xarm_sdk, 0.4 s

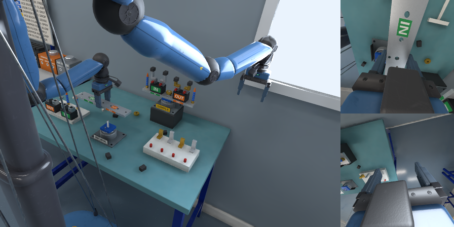R 625 -511 319, 0 0 -100, 0 -100 0, 94. L 398 151 147, -1 1 -100, 100 0 -1, 56. Base. Camera -370 -573 779, 77 34 -55, 46 -88 10
right.set_servo_cartesian([625.2, -510.9, 318.7, 180.0, 0.1, 0.0])
right.set_gripper_position(850)
left.set_servo_cartesian([398.3, 150.6, 147.0, -179.5, -0.6, 89.8])
left.set_gripper_position(506)
base.move(0.0, 0.0, 0.0)

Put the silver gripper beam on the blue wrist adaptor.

right.set_servo_cartesian([625.0, -511.1, 318.7, 180.0, 0.0, 0.0])
left.set_servo_cartesian([357.0, 97.9, 140.5, -179.4, -0.4, 89.7])
left.set_gripper_position(414)
base.move(0.1, 0.1, 0.0)
